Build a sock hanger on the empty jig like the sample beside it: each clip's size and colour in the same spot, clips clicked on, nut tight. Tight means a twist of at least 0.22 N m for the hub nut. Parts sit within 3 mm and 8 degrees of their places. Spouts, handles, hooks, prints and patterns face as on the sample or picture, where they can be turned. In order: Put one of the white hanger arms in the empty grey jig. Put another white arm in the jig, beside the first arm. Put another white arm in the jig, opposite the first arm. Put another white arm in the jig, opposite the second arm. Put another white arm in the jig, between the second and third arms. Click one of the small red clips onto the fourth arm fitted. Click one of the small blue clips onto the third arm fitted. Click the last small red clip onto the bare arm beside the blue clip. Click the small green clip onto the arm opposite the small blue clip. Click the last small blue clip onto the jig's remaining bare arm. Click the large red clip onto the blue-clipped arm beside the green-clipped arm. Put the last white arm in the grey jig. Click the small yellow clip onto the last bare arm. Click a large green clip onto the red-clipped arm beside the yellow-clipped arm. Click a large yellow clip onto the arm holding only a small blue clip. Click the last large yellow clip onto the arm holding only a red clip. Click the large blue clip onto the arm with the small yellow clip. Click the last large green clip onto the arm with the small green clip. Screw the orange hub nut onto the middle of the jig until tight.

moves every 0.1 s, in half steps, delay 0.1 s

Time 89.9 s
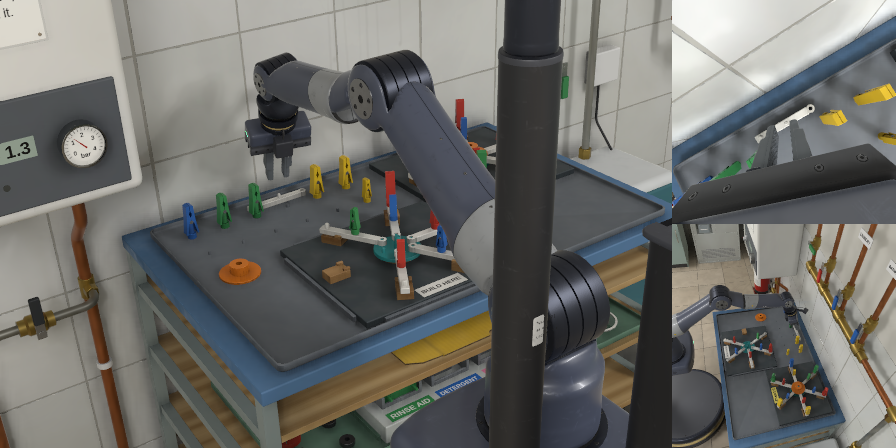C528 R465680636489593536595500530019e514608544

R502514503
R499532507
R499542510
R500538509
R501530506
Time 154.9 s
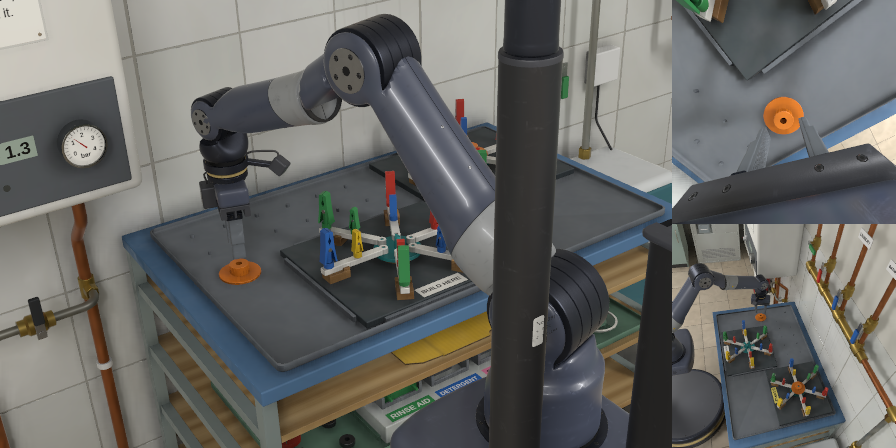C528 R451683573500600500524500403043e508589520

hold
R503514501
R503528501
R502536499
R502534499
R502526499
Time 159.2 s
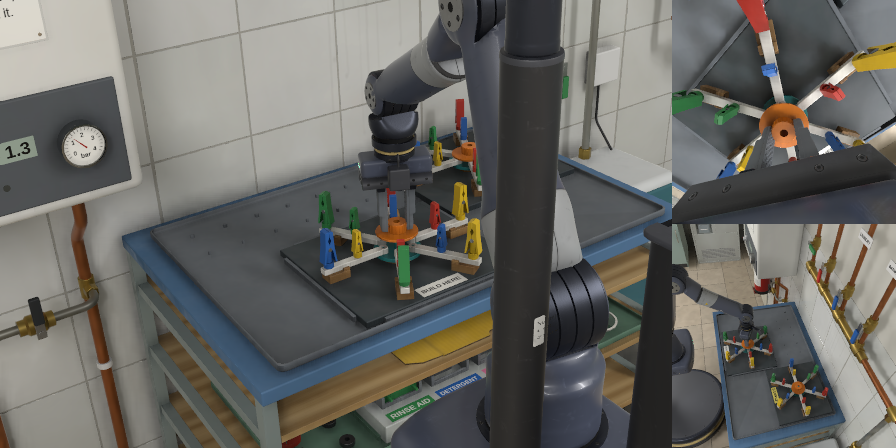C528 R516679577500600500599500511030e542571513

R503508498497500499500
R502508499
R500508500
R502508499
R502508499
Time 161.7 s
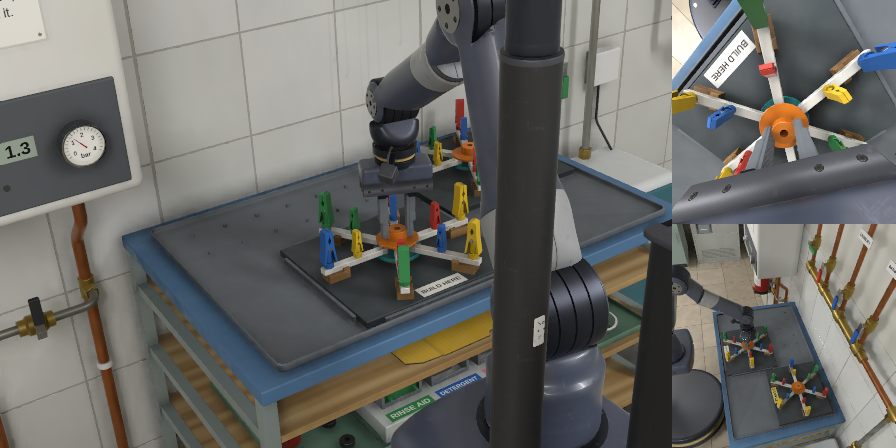C528 R517682577500600499400500510029e541572514

R502500499499610498500
R502500499498610497500
R502500499498608497500
R502500499498610497500
R502500499498612497500
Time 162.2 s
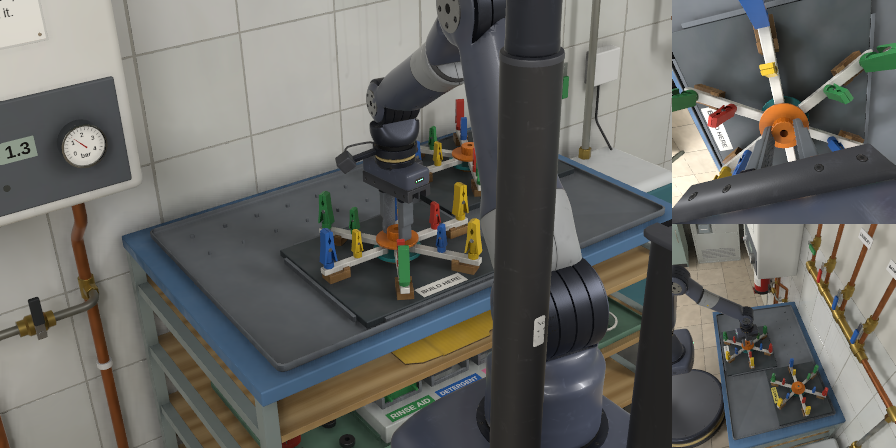C528 R517682577499600500458500591029e541572514

R502500499496610497500
R502500499496610497500
R502500499496610497500
R502500499496610497500
R502500499497602499500
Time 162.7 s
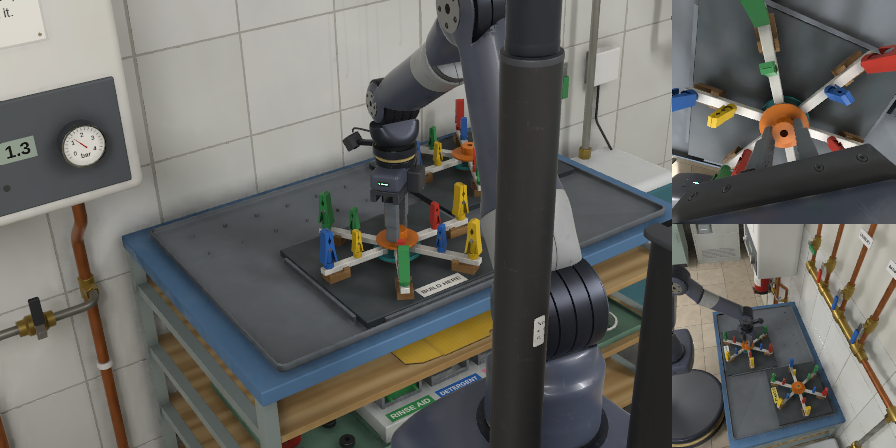C528 R517682577500600500557501582029e541572514

R502500499497564499500
hold
hold
hold
R502500499497498499510
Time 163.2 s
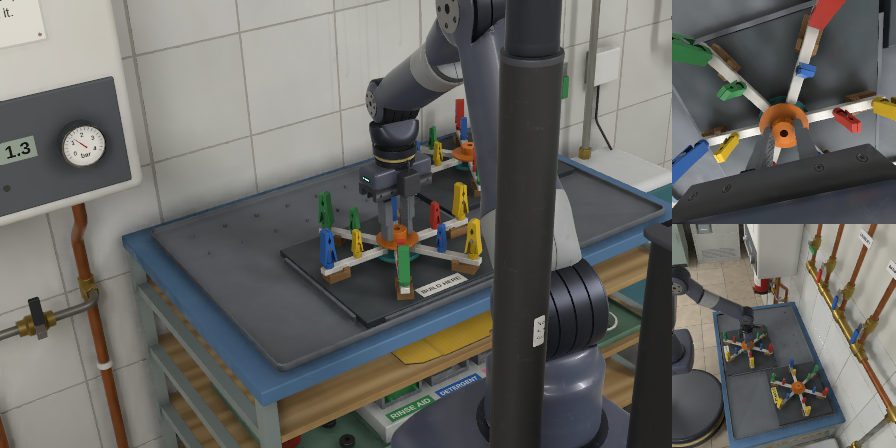C528 R517682577500600499584501555029e541572514

R502500499497488499509
R502500499498450501500
R502500499501412502500
R502500499501396502500
R500498500499390503500
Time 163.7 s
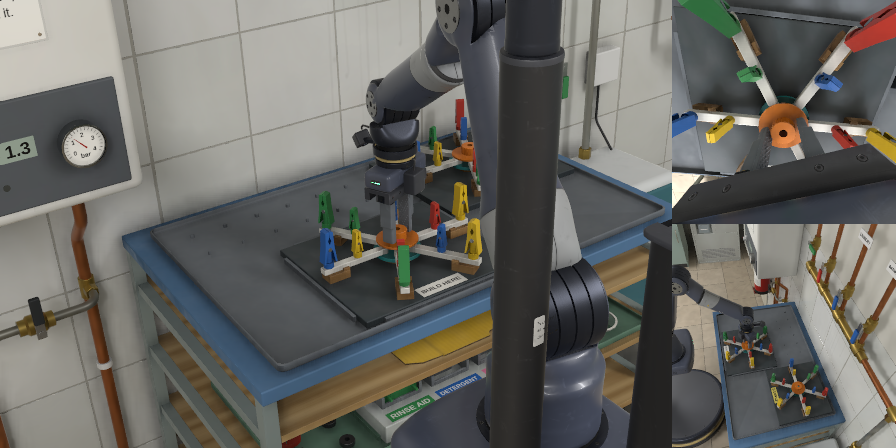C528 R517683577500600499542501591038e541572515

R500498500498390501500
R502500499501390502500
R501500497501392502500
R501498497501390502500
R502498499501390502500
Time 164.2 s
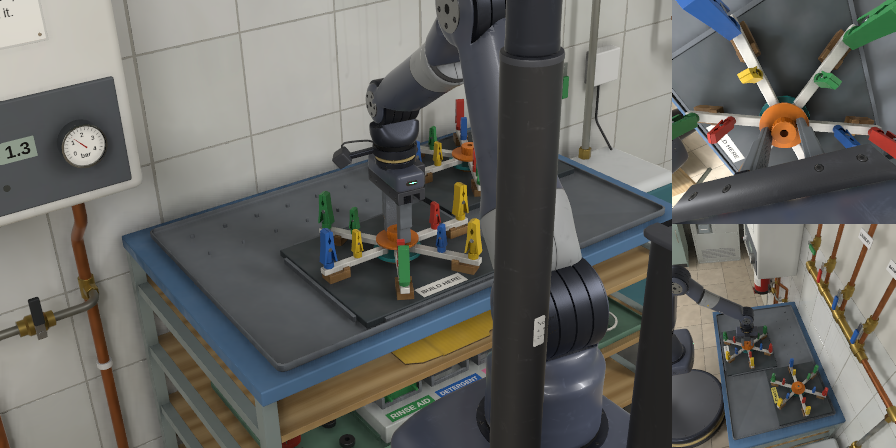C528 R517683577500600499443501582038e541572515

R502500499499392503500
R502500499498392501500
R500500500500390500500
R500498500501390502500
R502498499501390502500
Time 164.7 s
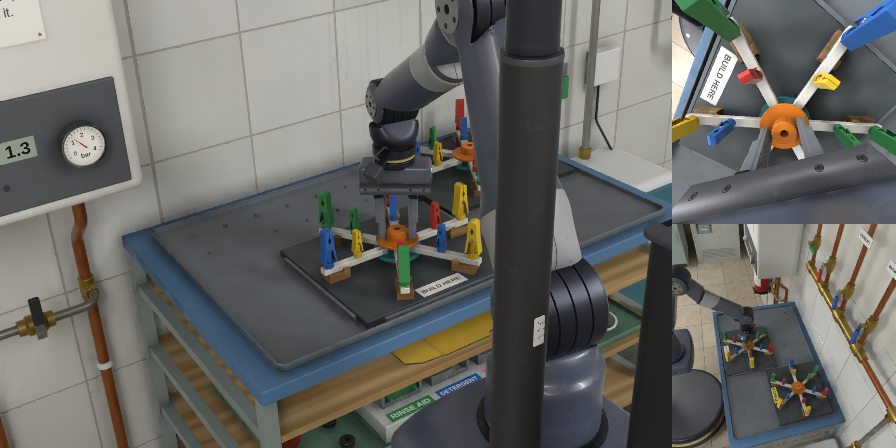C528 R517683577500600499400500494038e541572515

R502500499501392502500
R502500499499392503500
R502500499498390501500
R502498499500390500500
R500498500501392502500
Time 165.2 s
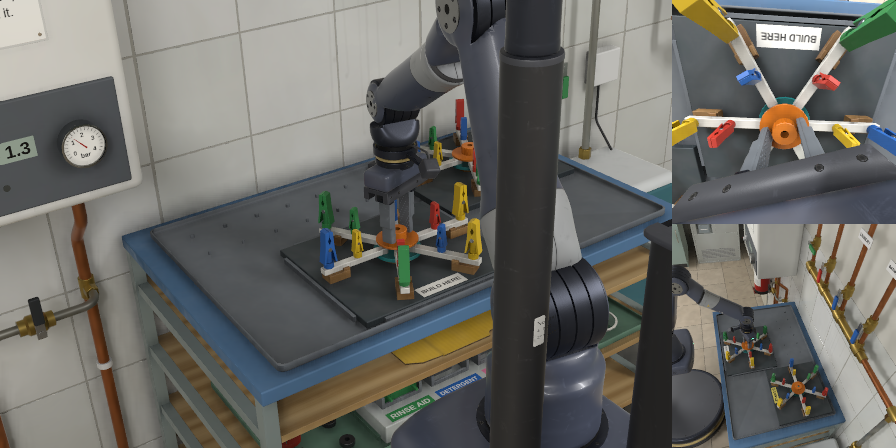C528 R517683577500600498454499411038e541573515

R500500500501392502500
R502500499501392502500
R502500499501390502500
R502498499499390503500
R502498499498394501500
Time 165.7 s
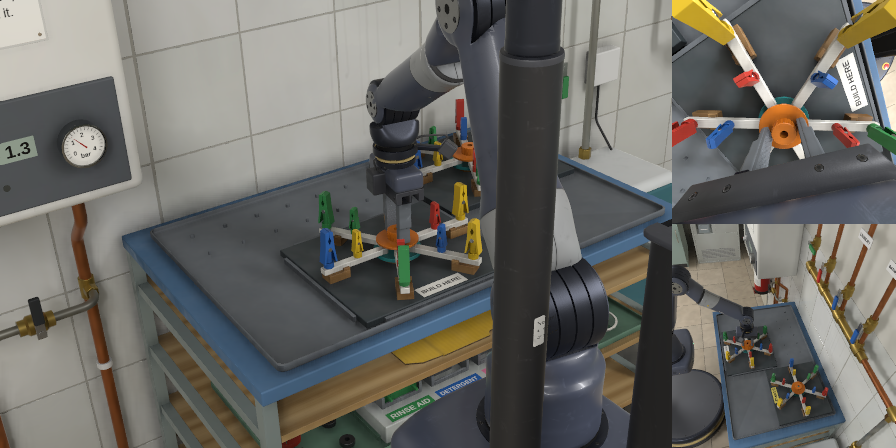C528 R517683577500600498552499415038e541573515

R502500499500420500500
R500500500501446502462
R499498498501470502500
R502498499500488500500
R502500499500496500500
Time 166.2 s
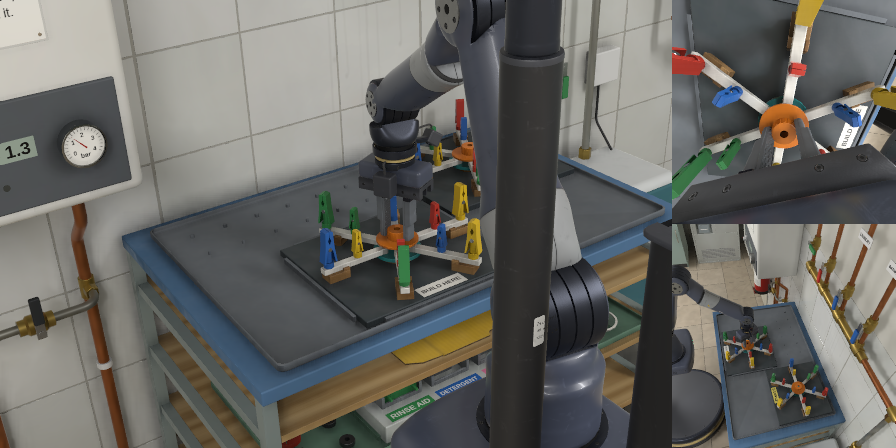C528 R517683577500600499585499447031e541573515

hold
hold
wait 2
R502500499500544500500
R502500499499588498500
R502500499499606498500
